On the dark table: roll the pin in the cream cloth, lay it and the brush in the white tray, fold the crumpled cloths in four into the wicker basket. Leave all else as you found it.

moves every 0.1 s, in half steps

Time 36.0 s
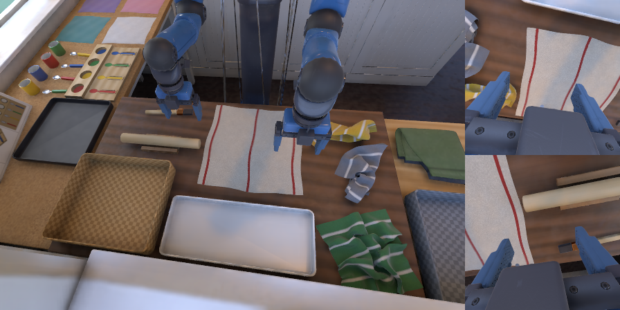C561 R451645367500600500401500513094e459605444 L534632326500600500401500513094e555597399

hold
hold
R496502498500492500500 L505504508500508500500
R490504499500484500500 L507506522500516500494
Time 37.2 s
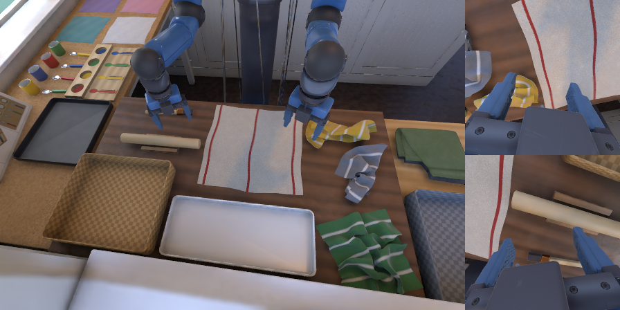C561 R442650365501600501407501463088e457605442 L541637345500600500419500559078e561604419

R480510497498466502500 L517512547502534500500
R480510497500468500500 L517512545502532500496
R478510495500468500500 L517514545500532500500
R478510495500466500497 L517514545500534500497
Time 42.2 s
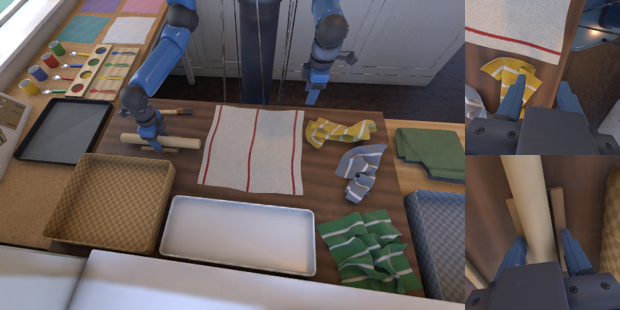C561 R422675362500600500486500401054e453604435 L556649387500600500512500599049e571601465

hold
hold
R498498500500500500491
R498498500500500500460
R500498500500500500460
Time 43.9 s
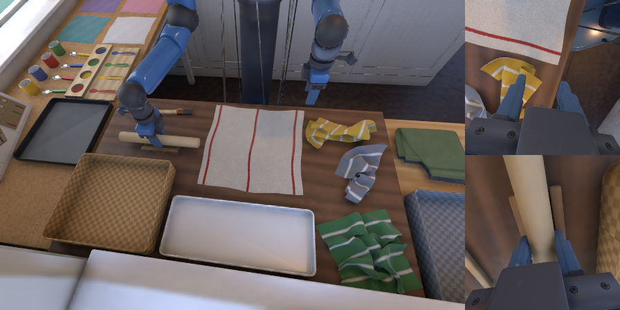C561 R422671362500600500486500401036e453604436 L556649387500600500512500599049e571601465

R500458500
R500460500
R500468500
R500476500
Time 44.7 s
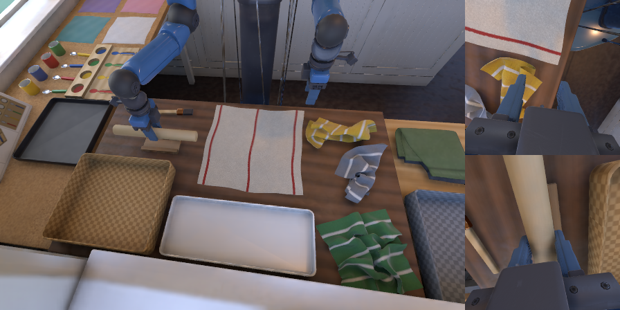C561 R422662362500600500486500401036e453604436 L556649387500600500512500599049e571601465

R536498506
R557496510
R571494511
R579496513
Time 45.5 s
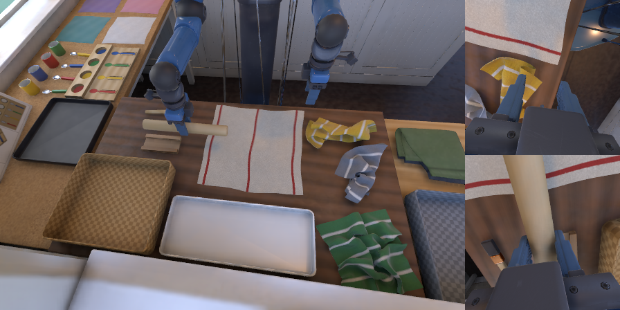C561 R451661367499600500486500401036e459605446 L556649387500600500512500599049e572601465

R579502511
R577504513
R577504511
R577504511
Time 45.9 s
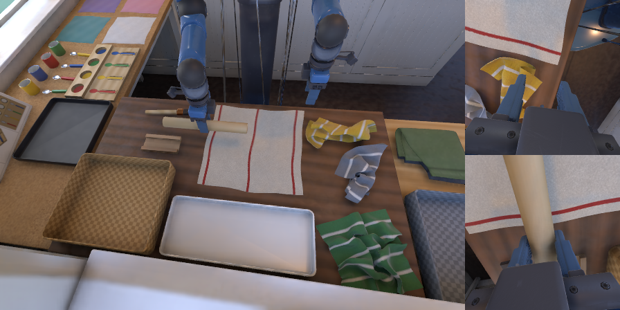C561 R468662369499600500486500401036e459605448 L556649387500600500512500599049e571601465

R577504511
R579506511
R579504511
R577504511
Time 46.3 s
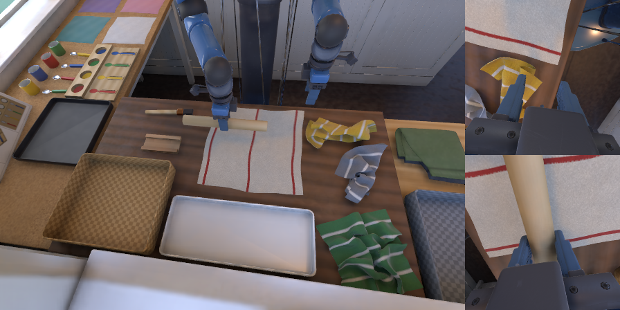C561 R485663372499600500486500401036e460605447 L556649387500600500512500599049e571601465

R577504511
R577506509
R577510509
R571522505
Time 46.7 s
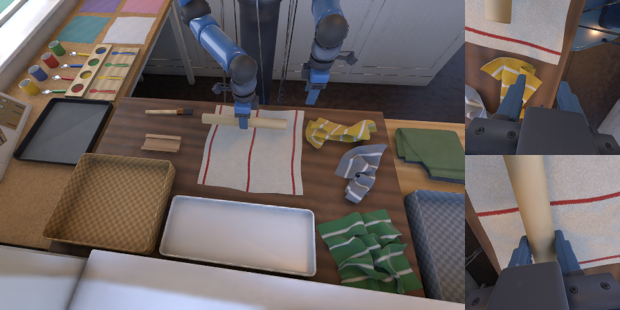C561 R502665374499600500486500401036e463605443 L556649387500600500512500599049e572601465

R558534502
R532538502
R510534501
R500520500
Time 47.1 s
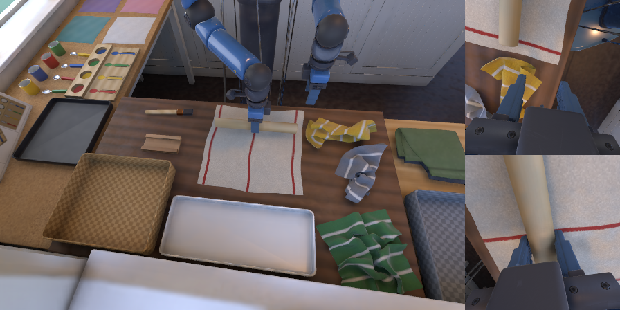C561 R510673374500600500486500401036e466605440 L557649387500600500512500599049e572601465

hold
hold
hold
hold
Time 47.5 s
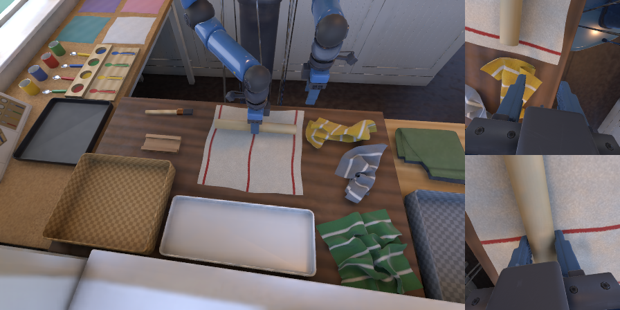C561 R510674374500600500486500401036e466605440 L556649387500600500512500599049e571601465

R500502500
R500504500
R500504500
R500504500
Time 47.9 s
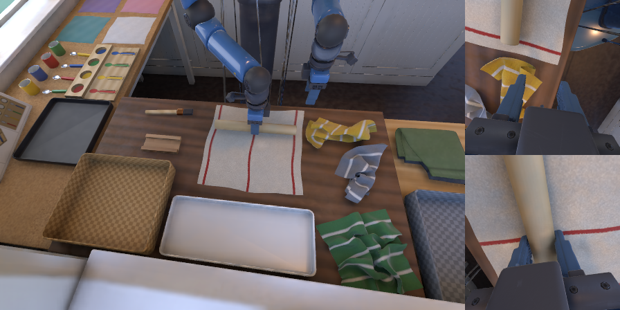C561 R510675374500600500486500401036e466605440 L556649387500600500512500599049e571601465

R500504500
R500504500
R500504500
R500504500
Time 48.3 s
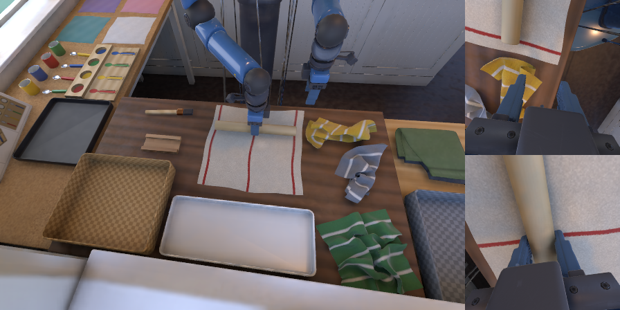C561 R510676374500600500486500401036e466605440 L556649387500600500512500599049e571601465

R500504500
R500498500
hold
hold
hold
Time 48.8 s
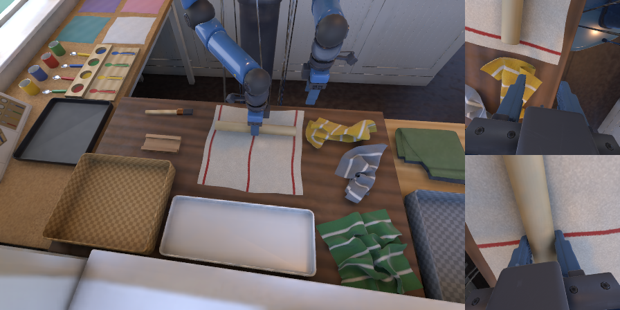C561 R510676374500600500486500401036e466605439 L556649387500600500512500599049e571601465

hold
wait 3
R500498500500502500510
R500500500500502500506
hold
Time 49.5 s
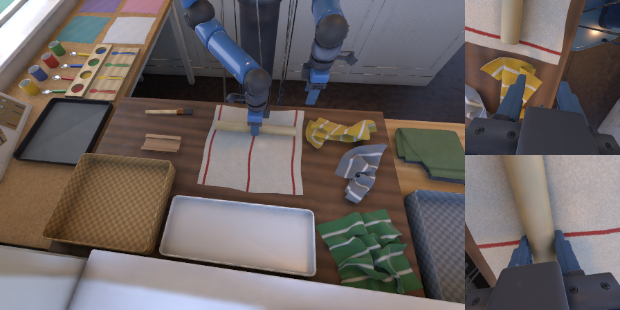C561 R510677374500600500485500401036e466605439 L556649387500600500512500599049e571601465

hold
hold
hold
R500500500500500500506
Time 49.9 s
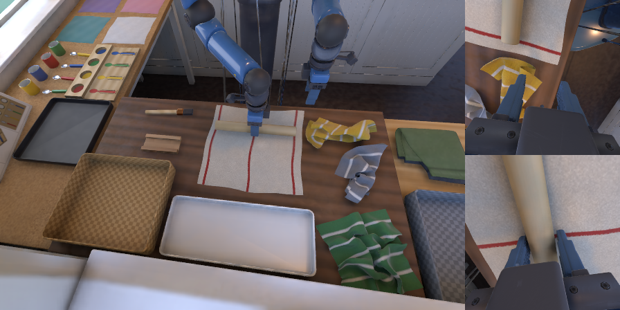C561 R510676374500600500485500401042e466605439 L556649387500600500512500599049e571601465

hold
hold
hold
R500498500500500500505
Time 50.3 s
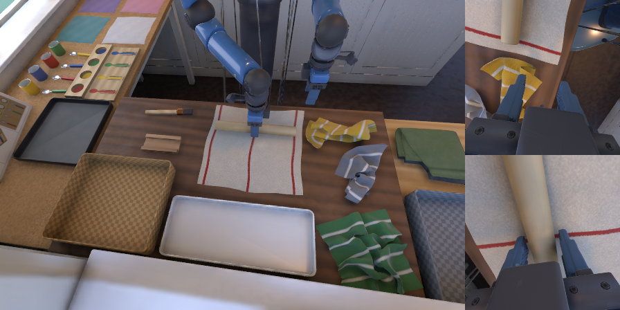C561 R510677374500600500485500401048e466605439 L556649387500600500512500599049e571601465

hold
R500500500
hold
hold
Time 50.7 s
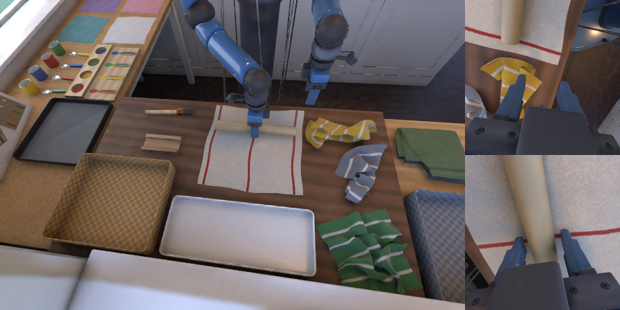C561 R510677374500600500485500401054e466605439 L556649387500600500512500599049e571601465

hold
hold
hold
R498486502 L498506504
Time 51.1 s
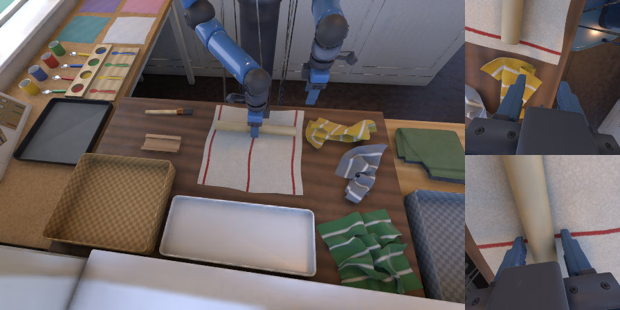C561 R510677374500600500485500401054e466605439 L556649387500600500512500599049e571601465

R498472502 L495516508
R498456502 L491524513
R494448504500500500497 L489530517500500500497
R481458513 L489530517
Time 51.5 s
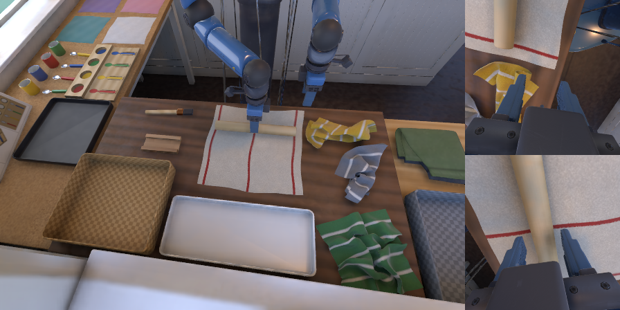C561 R510668375500600500485500401054e465605441 L555654389500600500512500599049e573600467

R466476524500500500494 L489528513
R454488533 L487526511
R450492535500500502494 L487524511500500500493
R452494537 L489524511
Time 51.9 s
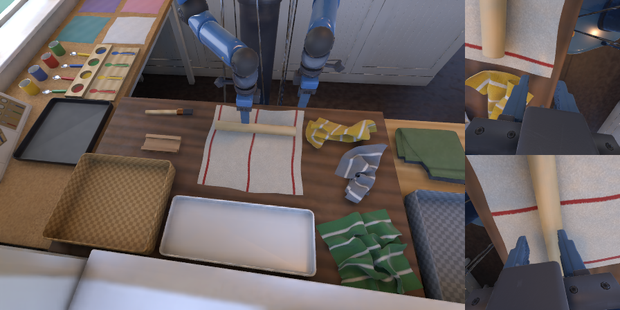C561 R501664381500600500485500401044e459605450 L552660392500600500512500599039e576599468

R454498539500500500497 L491524509
R459508541 L494520506
R461514545500500500497 L496518504500500500497
R463518547 L496518502
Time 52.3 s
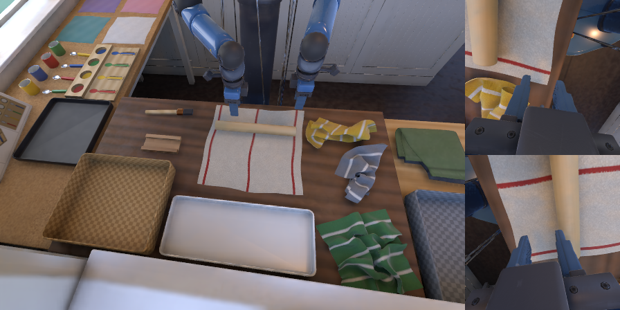C561 R491665390500600500485500401039e453605461 L551665394500600500512500599036e578599468

R463518545500500500497 L496516502
R463518545 L498516502
R465518542 L498516502
R472514534 L498514502
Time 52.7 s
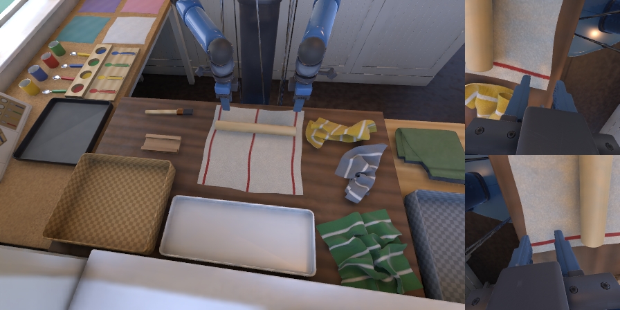C561 R483669400500600500485500401036e449602472 L550669394500600500512500599036e578599468

R480508525 L498510502500498500497
R489504515
R496502504
hold
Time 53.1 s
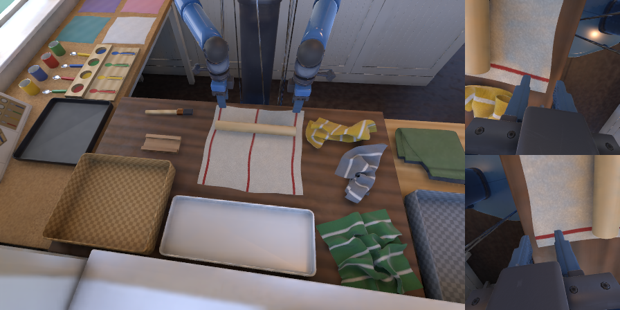C561 R480670403500600500485500401036e447601476 L550670394500600500511500599036e578599468

hold
hold
hold
R500506500 L500506502
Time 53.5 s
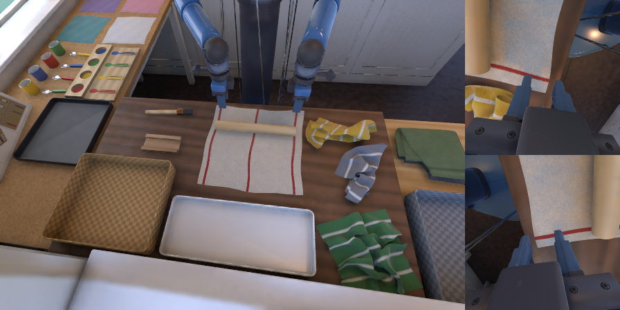C561 R480671403500600500485500401036e448601476 L550671394500600500511500599033e578599468

R500512500 L500512502
R500520500 L500520500
R500524502 L500524498
R500526502 L500526500
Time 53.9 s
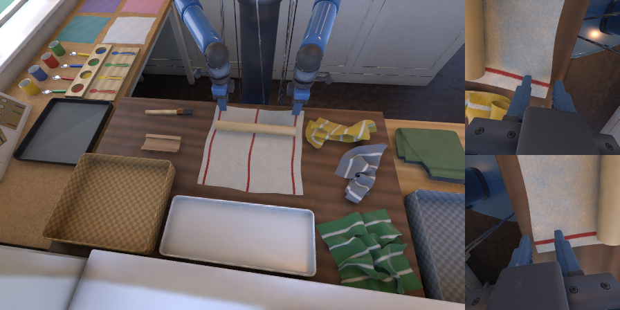C561 R480675403500600500485500401036e448601475 L550675394500600500511500599033e578599467

R502526500 L500526500
R502520500 L500520502
R500514500 L500514500
R500508500 L500508500
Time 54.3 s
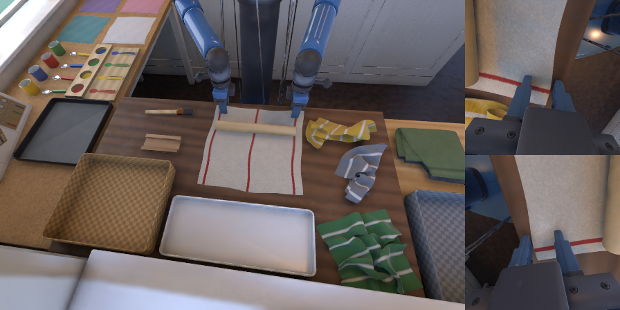C561 R480679403500600500485500401035e448601474 L550679394500600500511500599033e578600466

hold
hold
hold
hold
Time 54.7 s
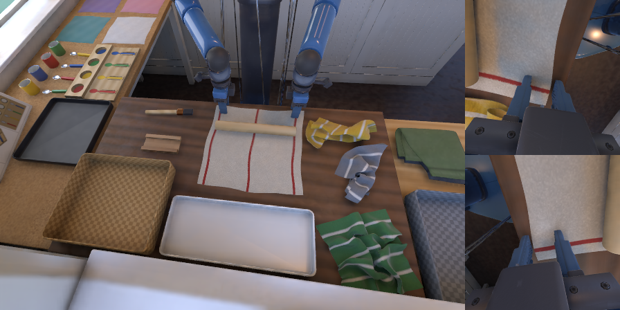C561 R480679403500600499485499401035e448601474 L550679394500600500511500599033e578599466

hold
hold
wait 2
R500504500504500500500 L502504500502502500500
hold
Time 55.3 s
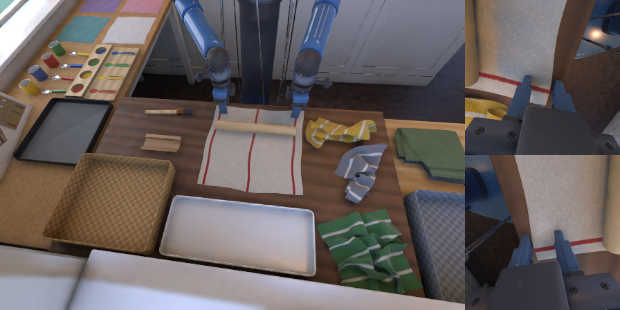C561 R480679403500600500485500401035e448602474 L550679394500600500512500599033e578600466

hold
R498504500 L502506500
hold
hold
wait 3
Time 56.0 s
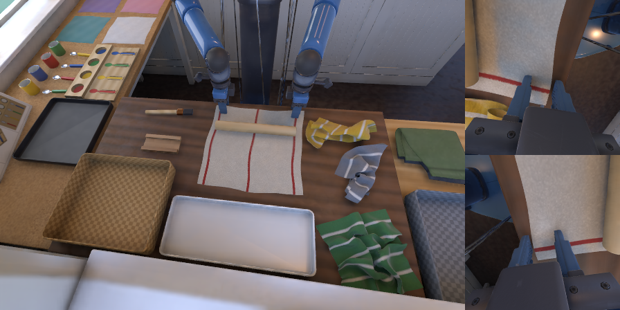C561 R480679403500600500485500401035e448602474 L550679394500600500512500599033e578600466

hold
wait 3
R500504500502500502496 L502506500502500500497
hold
R500504500502500500492 L500506500500500500493
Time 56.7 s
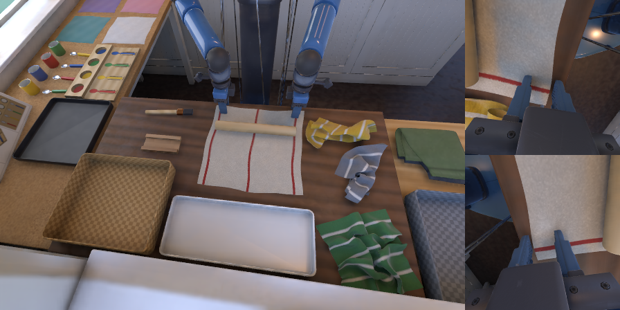C561 R480679403500600500486500401034e448602474 L550679394500600500512500599031e577600466

R500504498
R500504498502500500497 L502506500502500500497
R500504498 L500504498
R498504498500500500496 L500506498502500500497
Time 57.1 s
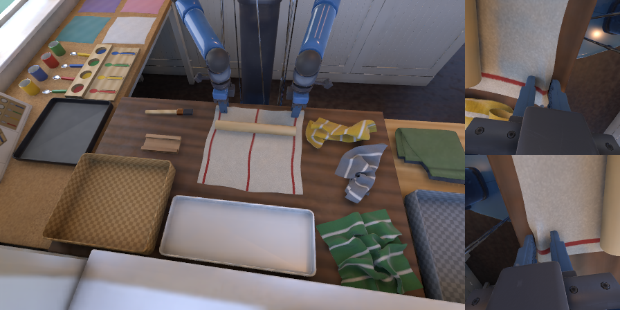C561 R480679403500600500485500401024e449602473 L550679394500600499513501599023e577600466

R498504496
R498504496502500500497 L502506498502500500497
R500504494 L502504496
R500504496502500500496 L500506496502498500496
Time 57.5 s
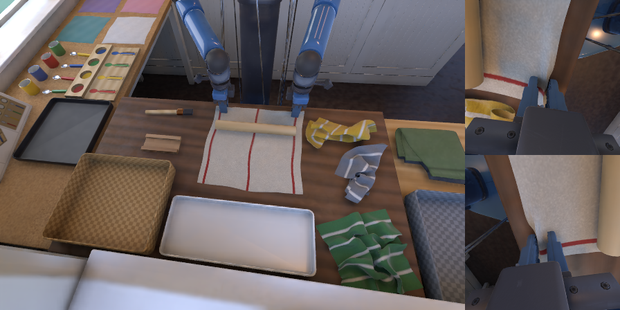C561 R480679402500600500486500401017e449602473 L550679393500600500513500599017e577600465

R498504496 L500506496
R498504496500500502494 L500506496502500500494
R500504496500500502494 L500504496500500500494
R500504496 L502504496
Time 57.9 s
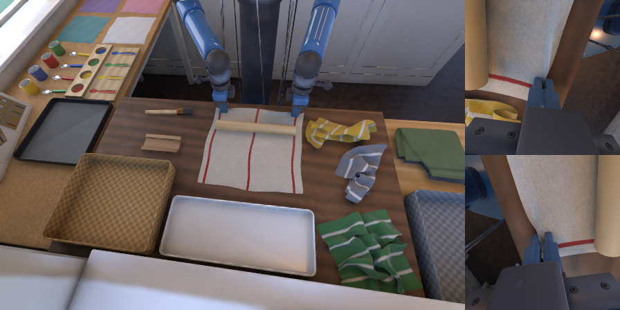C561 R480679401500600500486500401008e450602472 L550679392500600500512500599004e577600465

R497504492 L502506494
R497504490 L499506492
L500504494
hold
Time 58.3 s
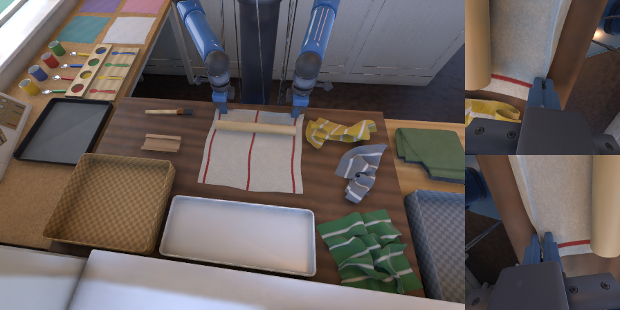C561 R480679400500600500486500401008e450603471 L550679391500600500512500599004e576601464

R500506498
L500506498
hold
hold
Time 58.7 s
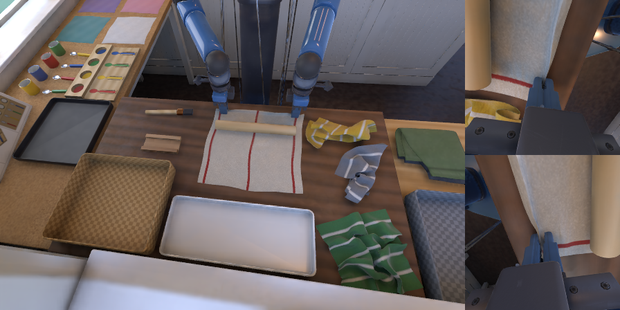C561 R480679400500600500486500401008e450603471 L550679391500600500512500599004e576601464

hold
hold
hold
hold
hold
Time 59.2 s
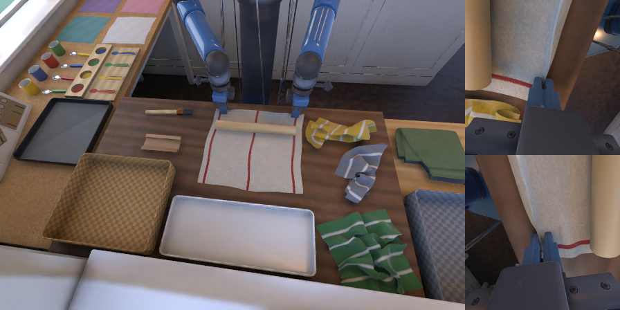C561 R480679400500600500486500401008e450603471 L549679391500600500512500599004e576601464

R498500498 L500502494
R498496498 L499496492502500500500
R498486496 L499486488502500500495
R500478494 L499478486
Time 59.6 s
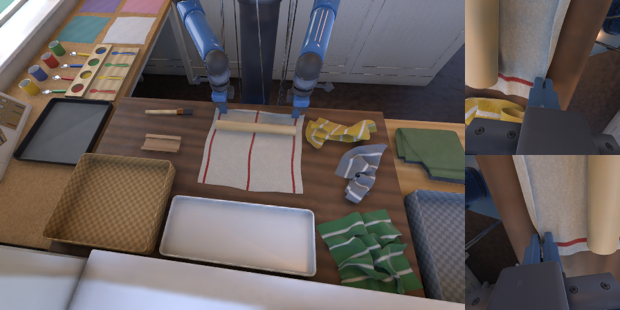C561 R480677399500600501486501401008e450603471 L549677389500600501512499599003e575601463

R499476492 L499476490
R497476490 L499476492
R497476490 L499476490
R499478488502500498500 L499478486502500500500
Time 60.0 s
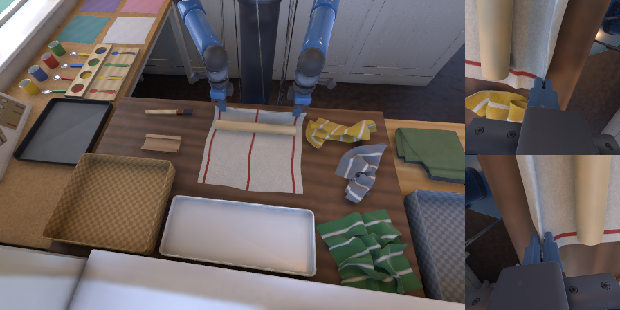C561 R479672397500600501486501401008e451603471 L549672387500600501512499599002e575601462

R499478486504500498500 L497478484504500498500
R497480484504500500500 L497480484506500498500
R497482482506500500500 L499482484506500500500
R499482482506500500500 L499482482506500500500
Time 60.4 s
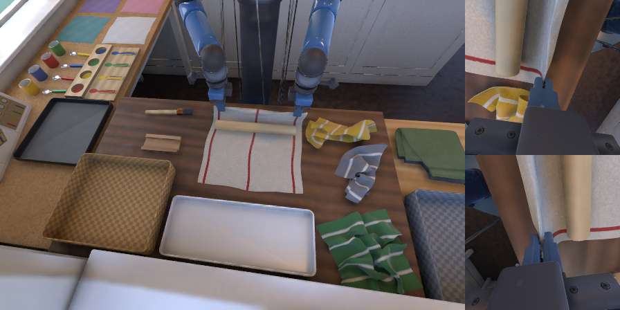C561 R479667393501600505486505401008e453604467 L549667383501600505512495599002e573603457

R499484480506500500500 L497484480506500500500
R497488478506500500500 L497488478506500500500
R497490478506500500500 L499490478506500500500
R499490478506500500500 L499490478506500500500
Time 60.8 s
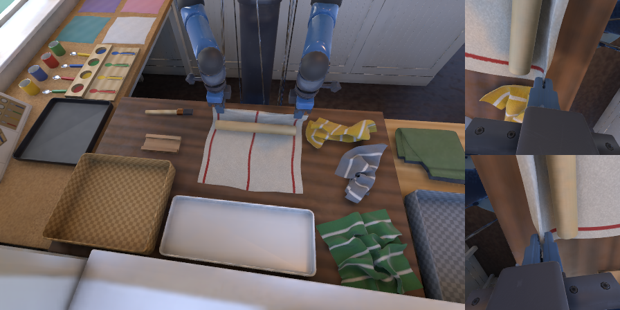C561 R478665389501600509486509401008e456605461 L548665378501600509512491599002e570604451

R498490476506500500500 L497490478508500497500
R496490476506500500500 L496490476508500497500
R497494478508500499500 L496494476506500500500
R499496478508500499500 L498496476506500500500
